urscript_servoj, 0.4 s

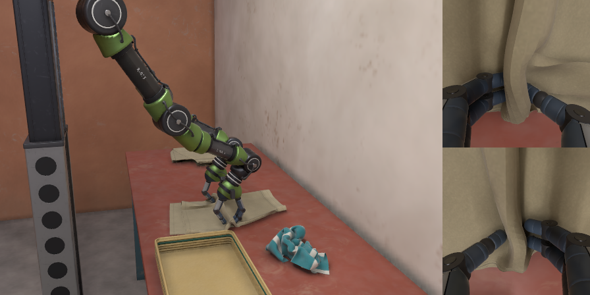R joints -14 26 38 8 -103 11, 489 -106 819, 0 1 -100, 100 2 0, 21, tips 0 -20 144, 12 18 145, -12 18 145. L joints -16 28 35 11 -102 16, 487 84 819, 0 0 -100, -100 -2 0, 11, tips 0 13 141, 12 -16 144, -12 -15 144. Torso joints 805. Base. Camera 64 -1580 1539, 25 93 -28, 97 -26 0
servoj([-0.2367, 0.4576, 0.6587, 0.1456, -1.7960, 0.1969]) # right
rq_move(212) # right
set_thumb([0.000, -0.020, 0.144]) # right
set_index([0.012, 0.018, 0.145]) # right
set_middle([-0.012, 0.018, 0.145]) # right
servoj([-0.2779, 0.4824, 0.6152, 0.1946, -1.7717, 0.2738]) # left
rq_move(233) # left
set_thumb([0.000, 0.013, 0.141]) # left
set_index([0.012, -0.016, 0.144]) # left
set_middle([-0.012, -0.015, 0.144]) # left
set_torso([0.805])
set_base([0.000, 0.000, 0.0000])

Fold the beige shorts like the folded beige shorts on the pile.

servoj([-0.2365, 0.4618, 0.6486, 0.1455, -1.7902, 0.1959]) # right
rq_move(176) # right
set_thumb([0.000, -0.028, 0.147]) # right
set_index([0.012, 0.028, 0.147]) # right
set_middle([-0.012, 0.027, 0.148]) # right
servoj([-0.2775, 0.4859, 0.6065, 0.1941, -1.7675, 0.2729]) # left
rq_move(236) # left
set_thumb([0.000, 0.014, 0.143]) # left
set_index([0.012, -0.013, 0.144]) # left
set_middle([-0.012, -0.014, 0.145]) # left
set_base([0.000, 0.000, -0.0001])
